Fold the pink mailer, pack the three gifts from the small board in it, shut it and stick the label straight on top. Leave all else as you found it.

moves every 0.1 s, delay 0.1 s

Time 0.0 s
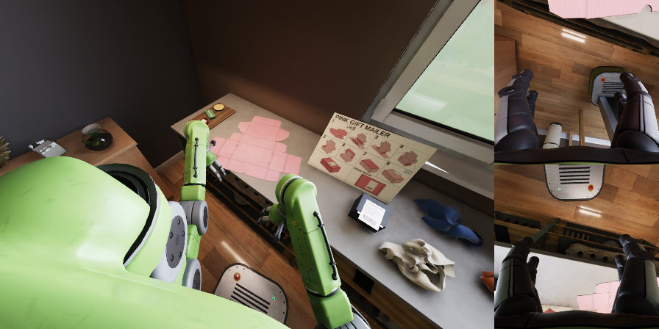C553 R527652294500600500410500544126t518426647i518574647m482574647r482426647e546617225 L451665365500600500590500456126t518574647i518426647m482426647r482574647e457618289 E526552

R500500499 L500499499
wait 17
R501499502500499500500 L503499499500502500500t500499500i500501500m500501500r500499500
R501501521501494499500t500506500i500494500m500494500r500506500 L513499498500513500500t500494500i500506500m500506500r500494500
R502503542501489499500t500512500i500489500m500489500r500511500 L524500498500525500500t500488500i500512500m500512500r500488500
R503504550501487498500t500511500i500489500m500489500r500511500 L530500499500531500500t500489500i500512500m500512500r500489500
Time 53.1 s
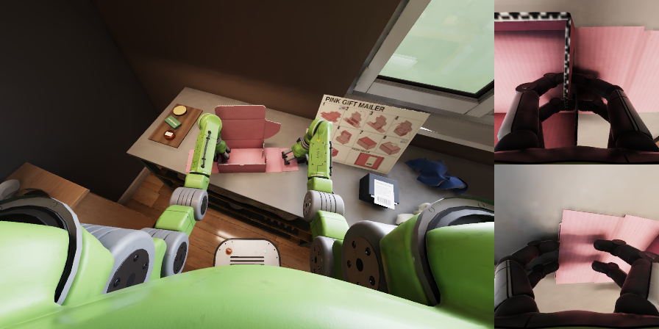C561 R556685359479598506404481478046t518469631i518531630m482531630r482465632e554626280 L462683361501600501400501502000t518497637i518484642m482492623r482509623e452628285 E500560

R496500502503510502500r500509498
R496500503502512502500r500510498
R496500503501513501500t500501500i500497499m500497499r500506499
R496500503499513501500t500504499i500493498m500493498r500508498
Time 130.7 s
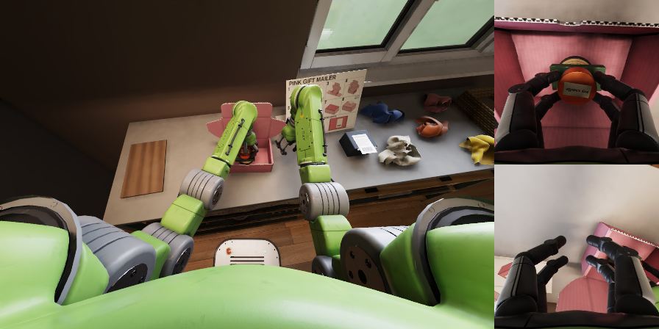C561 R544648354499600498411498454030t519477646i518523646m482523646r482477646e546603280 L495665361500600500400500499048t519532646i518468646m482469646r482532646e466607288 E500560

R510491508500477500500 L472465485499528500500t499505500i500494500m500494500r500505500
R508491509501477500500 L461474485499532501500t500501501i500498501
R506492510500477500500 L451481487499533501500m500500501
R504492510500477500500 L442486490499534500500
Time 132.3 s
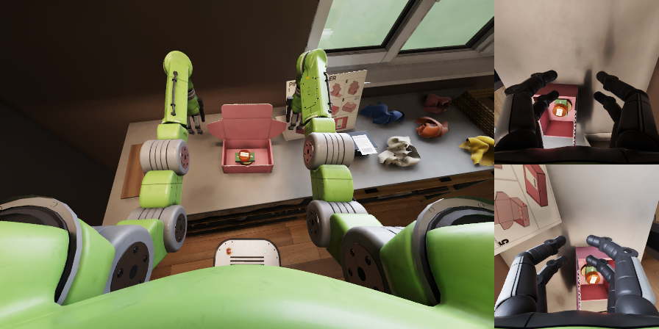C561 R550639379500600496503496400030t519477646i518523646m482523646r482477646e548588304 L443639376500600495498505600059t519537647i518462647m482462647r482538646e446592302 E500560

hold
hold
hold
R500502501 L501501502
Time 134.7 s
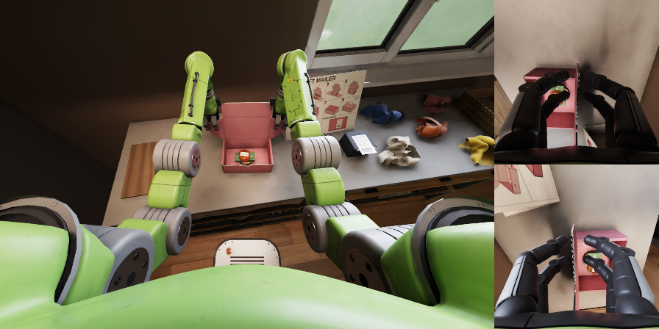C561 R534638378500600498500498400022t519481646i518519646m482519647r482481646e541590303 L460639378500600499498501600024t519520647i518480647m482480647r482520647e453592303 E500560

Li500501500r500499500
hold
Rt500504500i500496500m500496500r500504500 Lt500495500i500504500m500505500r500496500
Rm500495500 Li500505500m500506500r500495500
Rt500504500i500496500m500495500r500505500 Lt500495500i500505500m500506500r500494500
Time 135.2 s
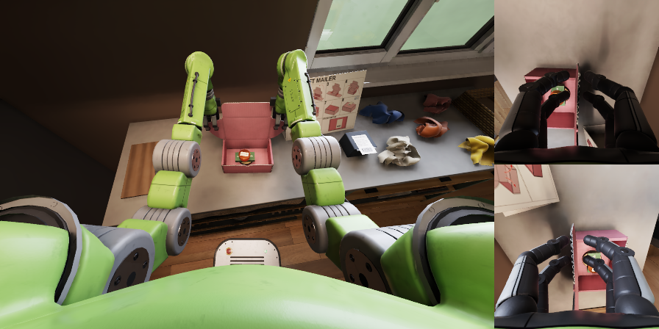C561 R533638378500600498500498400017t519484646i518517646m482516647r482484646e541590304 L460639378500600499499501600016t519516647i518483647m482484647r482517647e453592303 E500560

Rt500504500i500496500m500495500r500505500 Lt500495500i500505500m500506500r500495500
Rt500504500i500496500m500495500r500505500 Lt500495500i500505500m500506500r500494500
Rt500504500i500496500m500495500r500505500 Lt500495500i500505500m500506500r500494500
Rt500504500i500495500m500495500r500505500 Lt500495500i500505500m500506500r500494500
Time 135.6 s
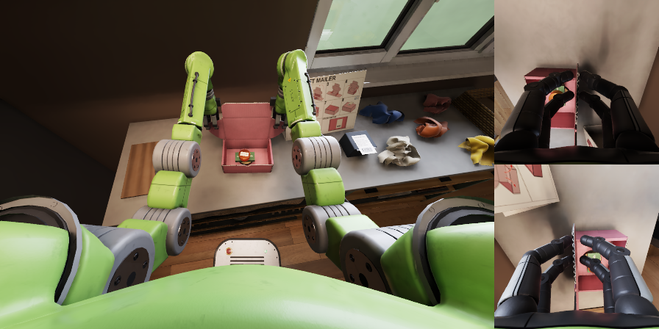C561 R533638378500600498500498400008t519488646i518512646m482510647r482489647e541590304 L460639378500600499499501600005t519510647i518489647m482490647r482510647e453592303 E500560

Rt500504500i500495500m500495500r500505500 Lt500495500i500505500m500506500r500494500
Rt500504500i500495500m500495500r500500499 Lt500499500i500506500m500501499
Rt500504500i500495500m500499500r500499500 Lt500495497i500507496m500510495r500492496
Rt500502499i500497499m500496498r500505498 Lt500489494i500515491m500518490r500484491
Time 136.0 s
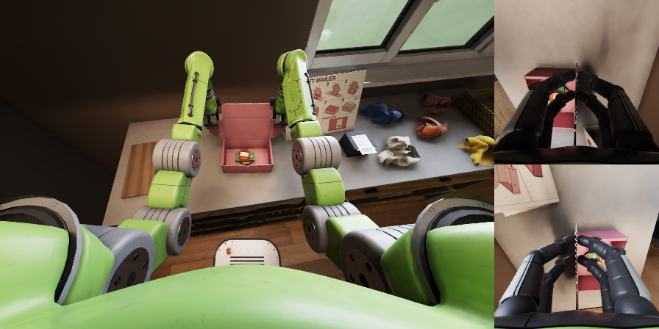C561 R533638378500600498500498400000t519491647i518508647m482507647r482490647e541590304 L460639378500600499499501600000t519508647i518492647m482492647r482507648e453592303 E500560

Rt500507496i500489494m500487493r500514494 Lt500483491i500522487m500525486r500477486
Rt500513493i500481490m500479489r500522490
Rt500515492i500479488m500477487r500523488 Lt500485492i500521489
Lr500479488
hold
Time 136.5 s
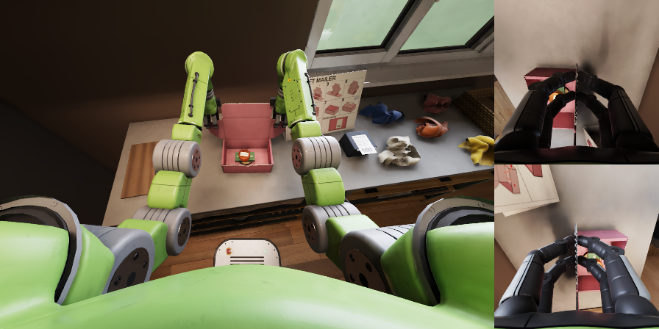C561 R533638378500600498500498400000t519493646i518506646m482506646r482493646e541590303 L460639378500600499499501600000t519506646i518493646m482493646r482506646e453592303 E500560

hold
R500499495501511500500 L500498494500489500500
R499499491501521500500 L501499491501479500500
R499499489501525500500 L502499489501475500500
R498499489501525500500 L503498489501475500500
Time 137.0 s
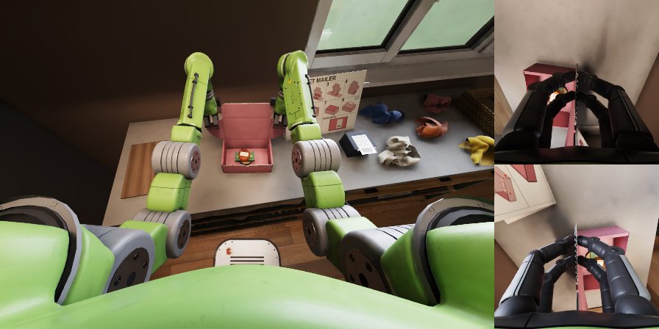C561 R533638376500600499481499402000t519493646i518506646m482506646r482493646e541593301 L460639376500600500479500598000t519506646i518493646m482493646r482506646e453592299 E500560

R497499490500525500500 L503499490500475500500
R496500490500525500500 L504499491500475500500
R495500491500525500500 L505499491500475500500
R495499491500525500500 L505499491501475500500
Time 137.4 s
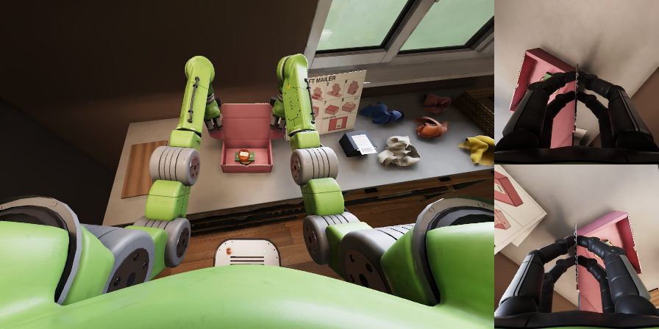C561 R532638373500600500446500416000t519493646i518506646m482506646r482493646e540597298 L462639372500600501444499583000t519507646i518493646m482493646r482506646e454591296 E500560

R494499491501524500500 L506499492501475500500e502500494
R493500492501524500500e498503495 L507499492500475500500e503504497
R493500493500525501500e498500496 L507500493500475499500e503503498
R493499494500525501500e498501498 L508499494501475499500
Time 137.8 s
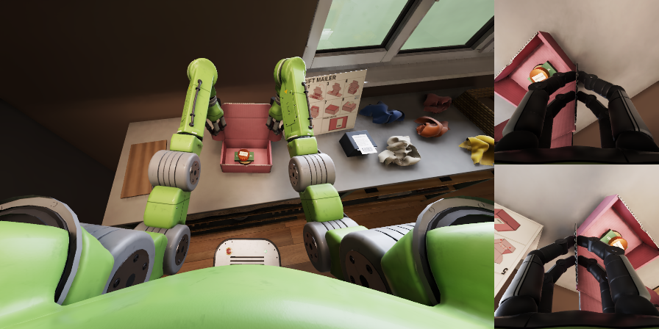C561 R530638370500600502422501438000t519493646i518506646m482506646r482493646e540599296 L464638369499600501420499561000t519507646i518493646m482493646r482506646e455591293 E500560

R492500494500525501500e497502497 L508500495501475500500e502499498
R492500495501525501500e497502498 L508499496500475500500e503502500
R491500496501525500500e496501499 L509499496500475499500e503502500
R490499497501525500500e495502500 L510499497501475499500
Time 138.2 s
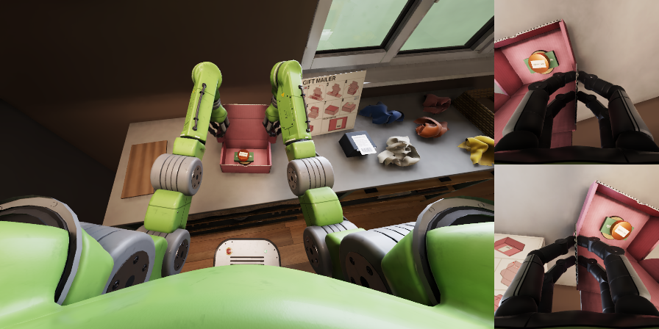C561 R526639368499600503403500476000t519493646i518506646m482506646r482493646e538600294 L468639368499600502403499522000t519507646i518493646m482493646r482506646e456592291 E500560

R490499498501525501500e496503500 L510499498501475499500e504499500
R492501496502523502500e497505497 L508500497502477499500e503504497
R495504489509515502500 L505504490509484499500
R499508481517507501500 L503508482517492499500
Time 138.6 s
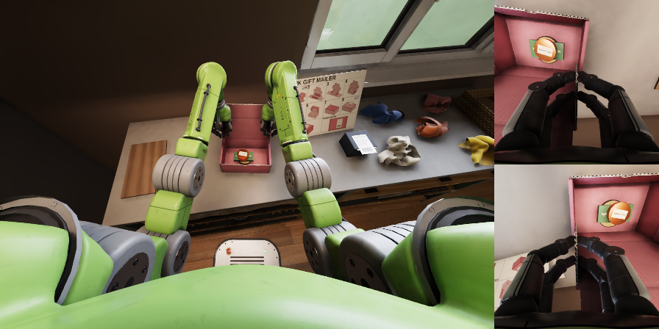C561 R522638367499600506401499510000t519493646i518506646m482506646r482493646e537603289 L471639367500600505401500488000t519506646i518493646m482493646r482507646e457594286 E500560

R501512475522501500500 L501511476523498500500
R501516476525498500500 L499514475525502501500
R502518478525498499500 L499517478525503502500
R503521480525497499500 L499519481524503502500
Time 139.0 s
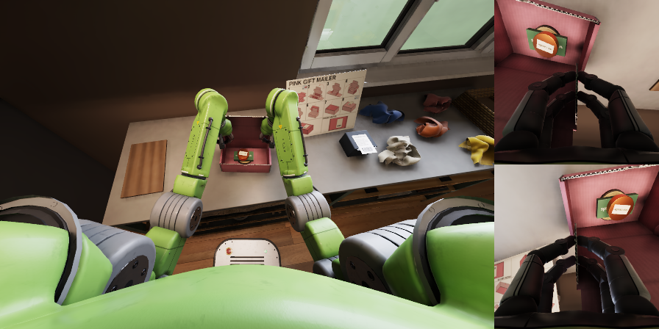C561 R522643360499592539401495511000t519493646i518506645m482506646r482493646e541624266 L472644359500592538401505486000t519506646i518493646m482493646r482506646e453611261 E500560

R503522483525497499500 L499521483524502502500
R502524485525498499500 L499522485525502502500
R502525487525499499500 L499523487526501502500
R501525488524499500500 L499522488524501502500
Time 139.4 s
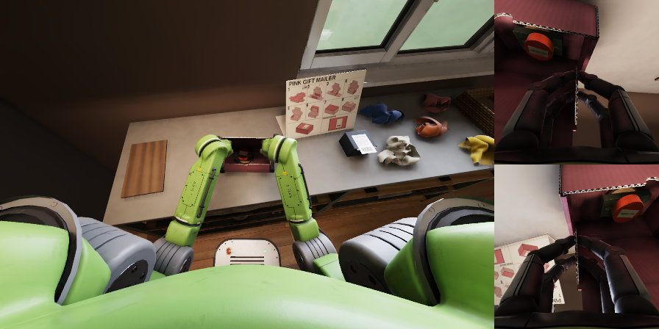C561 R523650354499575566400494506000t519493646i518506645m482507646r482493646e546634246 L471651354499576565401507491000t519507646i518493646m482493646r482506646e448620242 E500560

R501517492515499500500 L500514492515501501500
R501507497506500500500 L500505498506500500500
L500501501
R500502500
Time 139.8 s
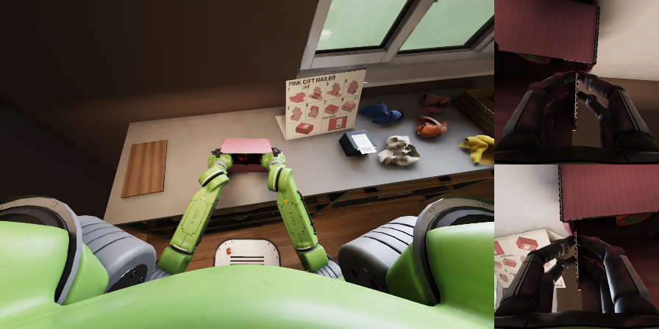C561 R523656352499559581400493504000t518493646i518506645m482507646r482494646e551638232 L471657351499559581400507494000t519506646i518493646m482493646r482506646e443625230 E500560

Li500520489m500523488r500478488
hold
hold
R501501501498500500500t500507497i500490496m500488495r500511496 L500499500499500500500t500492497i500511496m500512495r500488495
R501500502497499500500t500499500i500499500m500499500r500501500 L500499501498500500500t500501500i500501500m500501500r500499500
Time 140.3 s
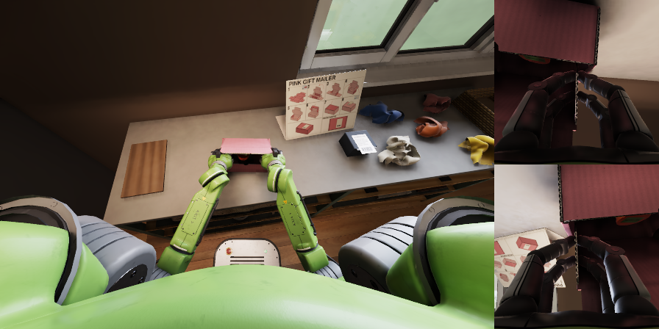C561 R523656352499558581400493504000t518493646i518506645m482507646r482493646e552638231 L471657351499559581400507493000t519506646i518493646m482493646r482506646e443625230 E500560

R501500502497499500500i500501500m500501500r500499500 L500498502497500500500i500499500m500499500r500501500
R500500501496500500500t500499500i500502500m500501500r500498500 L500497502496500500500t500501499i500499499m500499499r500501499
R500499501496500499500t500499499i500502499m500501499r500498499 L501496502496500500500t500501499i500498499m500498499r500501499
R500496501497500499500t500498499i500503499m500502499r500497499 L501496501497500500500t500502500i500497500m500497500r500502500
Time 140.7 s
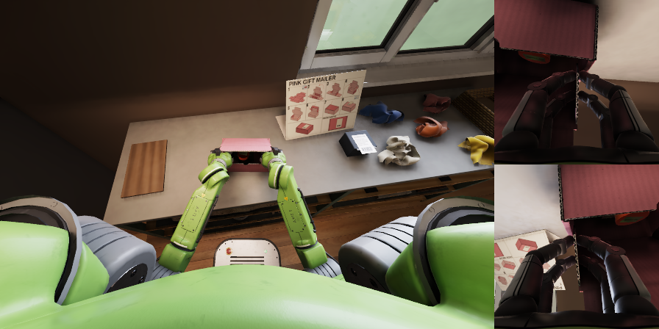C561 R523656352498562578400492504001t518490646i518507646m482509647r482492646e551637234 L471656352499563578400506493001t519509647i518492646m482492647r482509647e444624232 E500560

R501495501497500500500t500492500i500509500m500509499r500492500 L501495500497500500500t500509500i500491501m500491500r500509500
R501493500496500500500t500491500i500509501m500509500r500492501 L500494499496500500500t500510500r500510500
R500488498492500500500t500494501 L500489497492500500500t500507500
R500482495487500500500t500499501m500503501 L500482495487500500500t500501500i500497500m500497500r500503500
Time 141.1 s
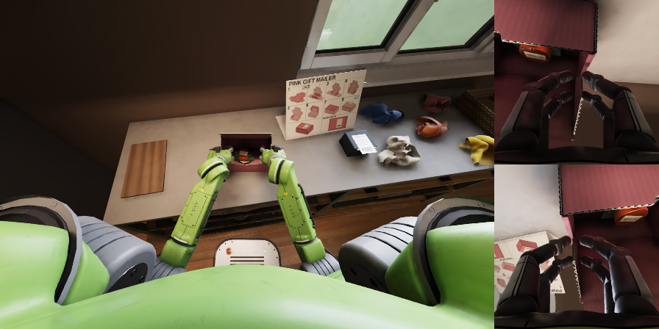C561 R523654352498566575400493504015t518483646i518514646m482515646r482486646e549637237 L471654352499566575400506493016t519517646i518485646m482485646r482516647e445623234 E500560

R501472490483500499500r500498500e494495516 L500471490484500499500e508486522
R501465486482500499500t500501500 L499464485482500499500r500499500
R505467489480501499500 L496467488481500500500
R510474495480500499500e493485524 L489476494480500500500e511489540
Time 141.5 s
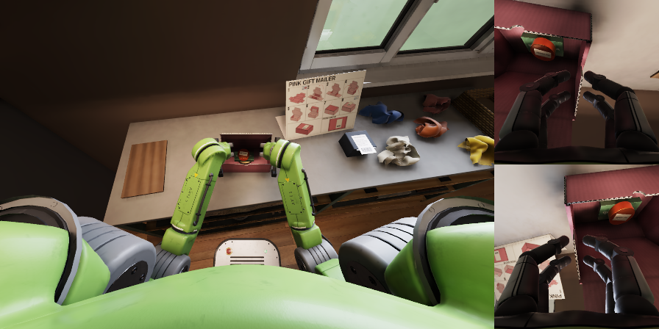C561 R523645348499580559400495505019t518482647i518517646m482518647r482482646e545633247 L471645348500581559400505492020t519518646i518482647m482482646r482519647e448618242 E500560

R518483502480500500500 L481484501480500500500
R526489508479500500500e498481525 L474489507480500500500e505487544
R530492510480500499500 L470492508480499500500
R528494510482500499500 L471493508482500500500
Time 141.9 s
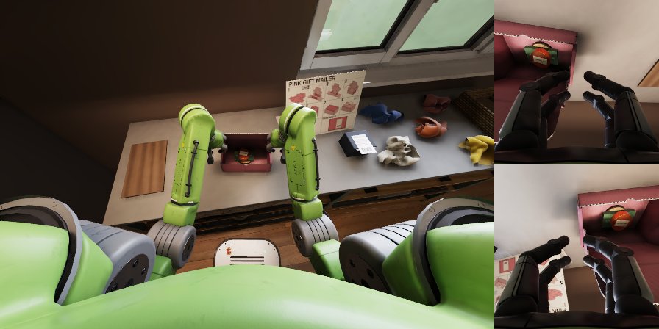C561 R533637348499595531400496506019t518482647i518517646m482518647r482482646e544618267 L462637347500595530400503491020t519518646i518482647m482482646r482518647e451610262 E500560

R517495505489501500500 L482495504489500500500e497489525
R506497499 L493497500
hold
hold
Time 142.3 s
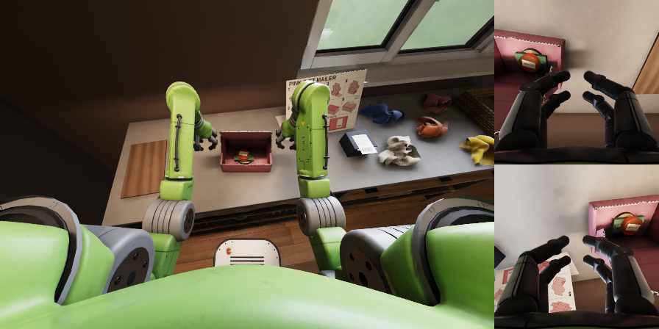C561 R539635349499598518400498507019t518482647i518517646m482518647r482482646e545611270 L456635348500599517400501490020t519518646i518482647m482482646r482518647e450606268 E500560

hold
hold
R500501501 L501501501
R499501501
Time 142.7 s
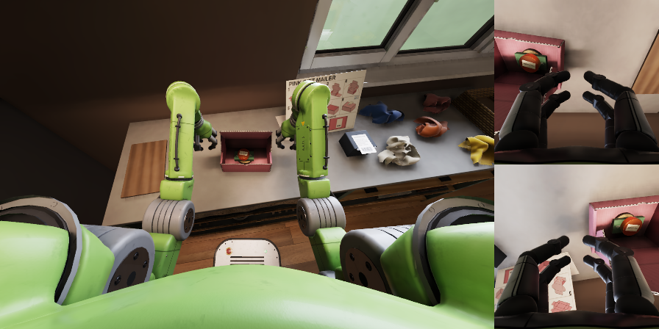C561 R539635349499598518400498507019t518482647i518517646m482518647r482482646e545611271 L456635349500599517400501490020t519518646i518482647m482482646r482518647e450607269 E500560

L500500499
hold
hold
R499495496504487496500t500499500i500502500r500499500 L495506503498512500500t500506500i500494500m500494500r500506500
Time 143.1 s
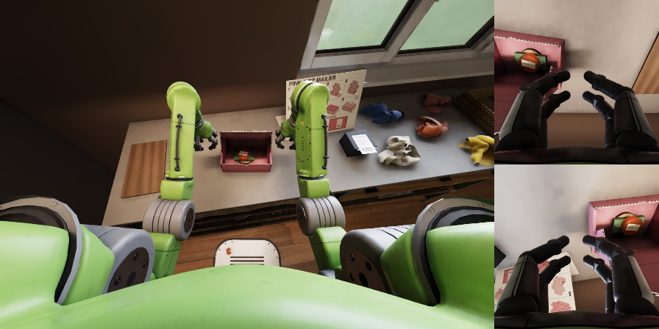C561 R538635350499598518400498507019t518482647i518517646m482518647r482482646e544611271 L456636349500599517400501490020t519518646i518482647m482482646r482518647e450607269 E500560

R499491493508474493500e500499481 L491513507496524500500t500512500i500488500m500488500r500511500e496509514
R497489492510470491500 L490516508496528500500t500516500i500483500m500483500r500516500
R495486493510470491500 L492515506497529500500t500515500i500484500m500484500r500515500
R494483495509471490500e499506490 L495514506497529500500e497499512
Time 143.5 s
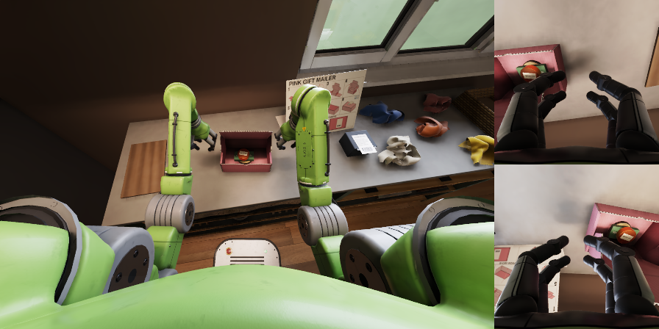C561 R538631348501596529404509472022t518481647i518519646m482518647r482481646e544612263 L453641352504599511403502524046t519531646i518470647m482470647r482530647e448610275 E500560

R493481497509471490500e498507496 L497514506496528501500e498493510
R489476498508472488500e497501497 L499514505496528501500m500498500
R485472498508472487500e495498501 L500514504497528500500e500500507
R480474498508472487500 L502513504500528499500e499503507
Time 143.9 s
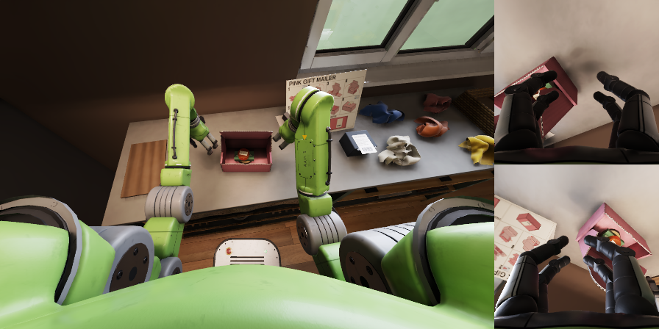C561 R533621347501591542428530437022t518481647i518519646m482518647r482481646e543613262 L452647354507600502422504562060t519538646i518462647m482462646r482537647e448608280 E500560

R472480499508472486500 L505512503502527498500
R454486499507473485500 L510512502503526497500
R438492498506474484500 L514513502504525496500
R438495498506474484500 L516513503504525496500
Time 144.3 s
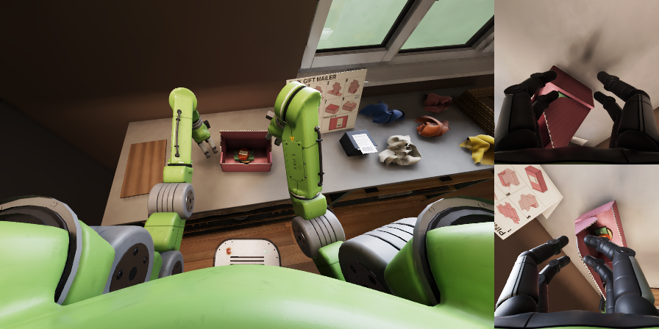C561 R521614347501586551462547421022t518481647i518519646m482518647r482481646e540611261 L454652356510600500448505586060t519538646i518462647m482462646r482538647e448610281 E500560

R448498499505476486500 L516512502504526496500
R471502502501485492500 L515511502504526496500
R491507504498494498500 L511510501504524496500
R501513507496499501500 L506509499502516497500
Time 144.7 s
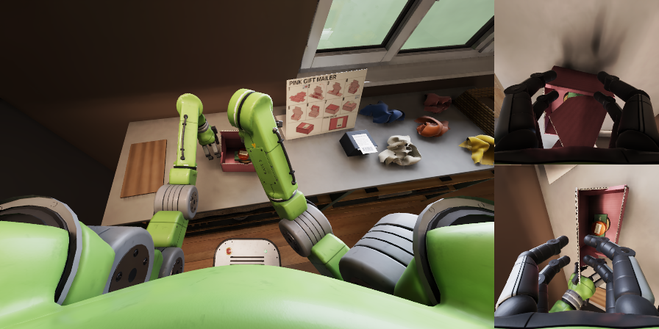C561 R500613348501583556499556417022t518481647i518519646m482518647r482481646e533609263 L461658357516599501485502599060t519538646i518462647m482462646r482538647e450615282 E500560

R502516509496500501500 L503508499501507499500
R501511506 L501508499501502500500
L500507499
L500509498
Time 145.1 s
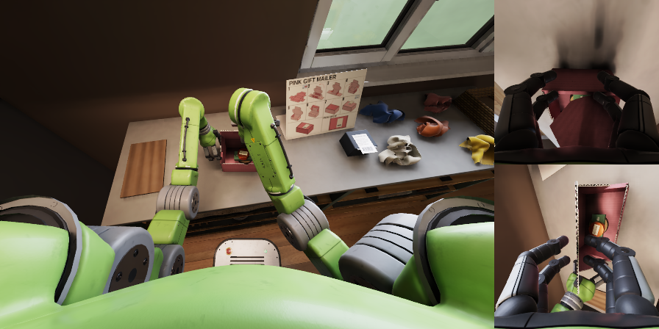C561 R499618351500586551500551414022t518481647i518519646m482518647r482481646e532610266 L462661358519598500501499600060t519538646i518462647m482461646r482537646e449617282 E500560

R501500500 L500511498r500502500
L500511498r500502501
L500511498499500501500m500501502
hold
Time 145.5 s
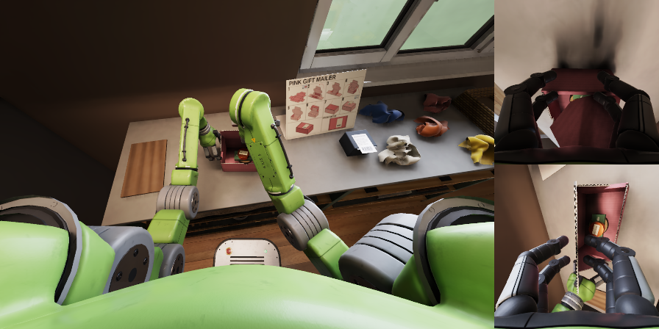C561 R499619352500586552500552414022t518481647i518519646m482518647r482481646e532610267 L462661359520598501501499600060t519538646i518462647m482461645r482537646e449618284 E500560

hold
Rt500503500i500498500m500496499r500502500 Lm500502503r500503502
R500500500t500505500i500496500m500494499r500505500
Rt500505500m500494500
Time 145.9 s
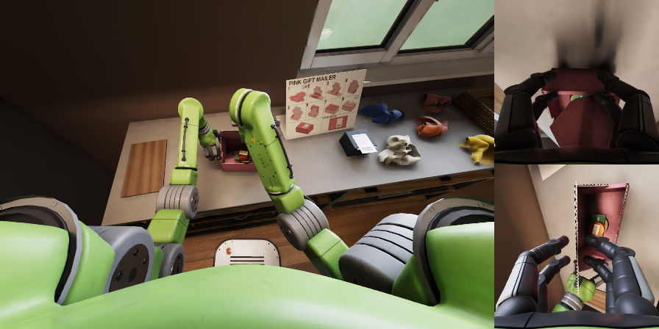C561 R499618352500586552500552414020t518482647i518518646m482517647r482482646e532610267 L462661359520598501501499600060t519538646i518462647m482461646r482537646e449618284 E500560

Rt500505500i500496500m500495500r500505500e498503504 Lr500504501
Rt500505500i500496500m500496500r500505500 Lm500502502r500504501
Rt500505500i500496500m500495500r500505500
Rt500505500i500496500m500495500r500505500
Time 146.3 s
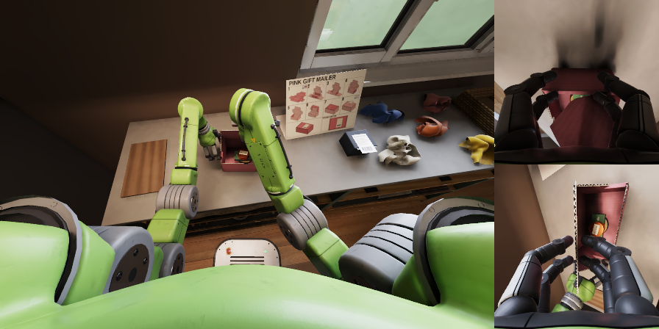C561 R499619352500586552500552414007t518490647i518513646m482510647r482489647e532611267 L462661359520598500501499600060t519538646i518462647m482461646r482537646e449617284 E500560

Rt500505500i500496500m500495500r500505500 Lr500505501
Rt500503500i500496500m500495500r500505500
Rt500500499i500496501m500500499r500505500
Rt500499499i500496500m500500499r500500499
Rt500503499i500499499m500496498r500503498 Lm500502502r500505501
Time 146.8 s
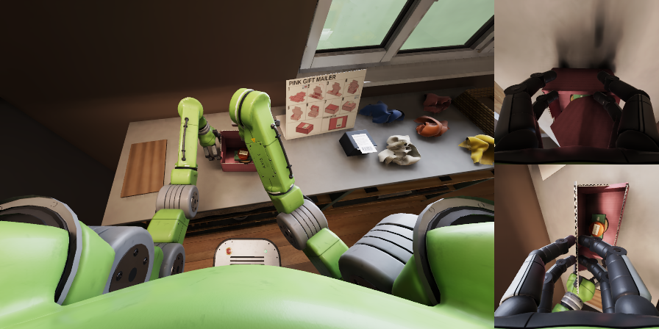C561 R499618352500586552500552414001t518491647i518509647m482509647r482492647e532611267 L462661359520598500501500600060t519538646i518462647m482462646r482537646e449617284 E500560

Rt500513495i500485492m500481492r500517491
Rt500522489i500473483m500469482r500530482
Rt500527484i500465476m500462474r500537475 Lr500506501
Rt500526484
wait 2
R500503497508501500500i500466477
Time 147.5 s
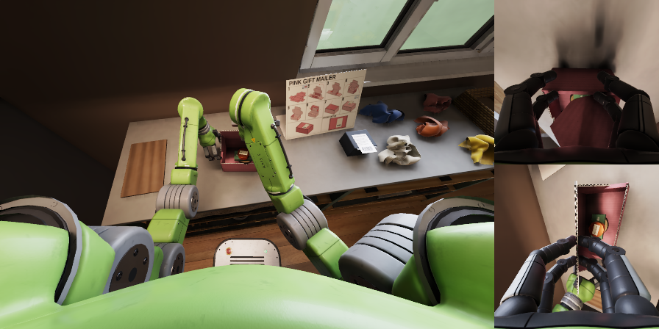C561 R499619352500586552500552414000t518495646i518507646m482507646r482494646e532611267 L462661359520598500501500600060t519538646i518462647m482462646r482537646e449617284 E500560

R500507493517501500500 Lr500507501
R500510490521500500500
R500512491522500500500
R500513493522501500500
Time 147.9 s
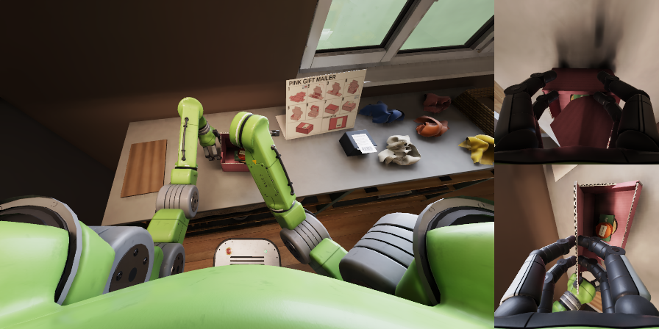C561 R499621349500571571500571429000t518495646i518507645m482507646r482494646e538624255 L462661359521598500501500600060t519538646i518462647m482462647r482538646e449617284 E500560

R501515494521501500500
R501517495521500500500i500468479
R501520497522500500500 Lm500500502r500506501
R501523499522501500500
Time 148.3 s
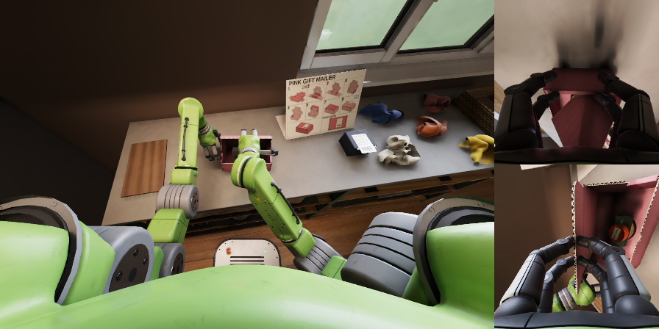C561 R499625346500545589500589455000t518494646i518506645m482506646r482494646e549633242 L463661359520598500501500600060t519538646i518462647m482463647r482539647e449617285 E500560

R501526502521501500500 Lm500499502r500505501
R501529505521500500500t500527483i500469481m500464476
R500531508522500500500 Lm500496501r500502501
R499532511521501500500 Lm500493501r500499501
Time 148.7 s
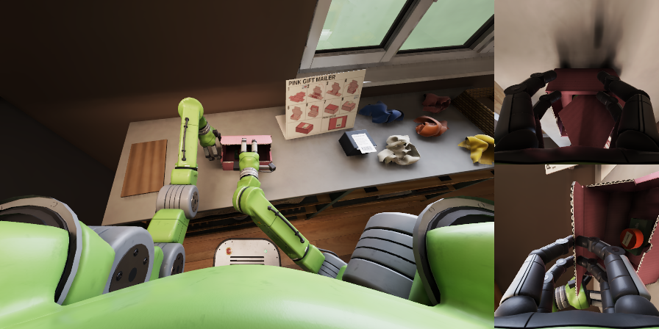C561 R500632346501514599500599486000t518493647i518506645m482506645r482494646e557638235 L462661359520598501501499600060t519538646i518462647m482468647r482544647e448618285 E500560

R498527514519500500500t500526483i500467477 Lm500491501r500497501
R498518511512500500500 Lm500491501r500496500
Rt500525485i500465475m500462474 Lm500490501r500496500
Lm500490502r500495500
